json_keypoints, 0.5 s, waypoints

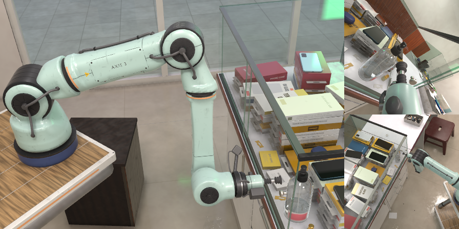R 581 -631 923, 70 -71 0, -31 -31 90, 0. Camera -171 -941 1693, 61 55 -57, 64 -77 -6
{"arm": {"points": [496.8, -546.3, 923.6, 584.5, -628.3, 914.2, 578.3, -634.5, 932.2]}}

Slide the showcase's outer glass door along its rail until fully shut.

{"arm": {"points": [492.1, -549.8, 923.5, 585.7, -625.8, 896.1, 567.3, -644.4, 950.1]}}
